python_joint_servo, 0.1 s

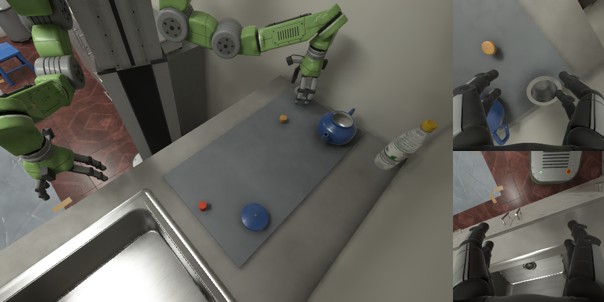R joints 10 -39 74 82 108 162 8, 385 -249 77, 0 0 -100, 0 100 0, 126, tips 18 -74 147, 18 74 147, -18 74 147, -18 -74 147. L joints 58 -11 76 48 118 150 34, 310 560 98, 0 -1 -100, -89 45 0, 100, tips 18 58 147, 18 -58 147, -18 -58 147, -18 58 147. Torso joints 790. Base. Camera 790 4 652, -49 27 -83, 40 91 5
right.servo_j([0.170, -0.677, 1.297, 1.431, 1.882, 2.824, 0.140])
right.gripper.move(0.126)
right.move_thumb(0.018, -0.074, 0.147)
right.move_index(0.018, 0.074, 0.147)
right.move_middle(-0.018, 0.074, 0.147)
right.move_ring(-0.018, -0.074, 0.147)
left.servo_j([1.008, -0.195, 1.332, 0.836, 2.067, 2.615, 0.587])
left.gripper.move(0.100)
left.move_thumb(0.018, 0.058, 0.147)
left.move_index(0.018, -0.058, 0.147)
left.move_middle(-0.018, -0.058, 0.147)
left.move_ring(-0.018, 0.058, 0.147)
torso.move(0.790)
base.move(0.000, 0.000, 0.000)

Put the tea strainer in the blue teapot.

right.servo_j([0.171, -0.687, 1.319, 1.421, 1.873, 2.833, 0.131])
left.servo_j([1.080, -0.035, 1.196, 0.814, 2.078, 2.596, 0.827])
left.move_thumb(0.018, 0.059, 0.147)
torso.move(0.787)
